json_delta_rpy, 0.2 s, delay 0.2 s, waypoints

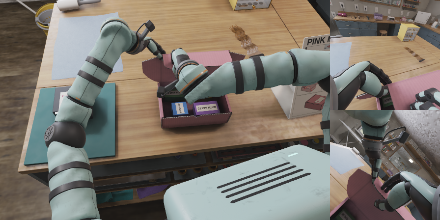R 573 9 1095, 43 0 -90, 90 0 43, 28, tips 13 18 104, 17 57 105, 3 59 105. L 646 35 1072, -24 -71 -66, -94 0 34, 3, tips 8 -29 104, 18 -41 103, 5 -47 105. Base. Camera 105 112 1606, 53 -8 -84, -13 -99 1

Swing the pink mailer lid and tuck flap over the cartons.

{"right": {"position": {"x": 0.2, "y": 0.2, "z": -3.2}, "rotation": {"roll": 0.1, "pitch": 0.8, "yaw": -0.2}, "grip": 0.33, "thumb": {"thumb_x": 0.1, "thumb_y": 0.1, "thumb_z": 0.0}, "index": {"index_x": 0.5, "index_y": 1.5, "index_z": 0.0}, "middle": {"middle_x": 0.2, "middle_y": -5.1, "middle_z": -1.4}}, "left": {"position": {"x": 0.6, "y": 0.4, "z": 0.9}, "rotation": {"roll": 0.4, "pitch": 0.8, "yaw": -0.5}, "grip": 0.35, "thumb": {"thumb_x": 5.2, "thumb_y": 13.2, "thumb_z": -0.2}, "index": {"index_x": 0.0, "index_y": -17.4, "index_z": 2.1}, "middle": {"middle_x": -0.5, "middle_y": -12.9, "middle_z": 0.0}}, "base": {"forward": 0.7, "left": 0.5, "turn_left": 0.0}}
